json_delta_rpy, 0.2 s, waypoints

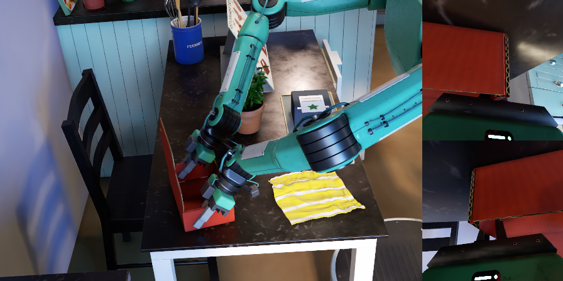R 751 64 37, 66 11 -75, -23 97 -6, 13. L 697 267 25, 63 18 -75, -23 97 5, 10. Base. Camera 559 1400 1043, 6 -83 -56, -100 -2 -8

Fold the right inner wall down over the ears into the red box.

{"right": {"position": {"x": 2.7, "y": -1.4, "z": -2.6}, "rotation": {"roll": -0.4, "pitch": -0.2, "yaw": -1.1}, "grip": 0.03}, "left": {"position": {"x": -0.5, "y": 0.7, "z": -6.5}, "rotation": {"roll": 1.1, "pitch": -0.5, "yaw": -0.6}, "grip": 0.00}, "base": {"forward": -0.1, "left": -0.1, "turn_left": 0.0}}
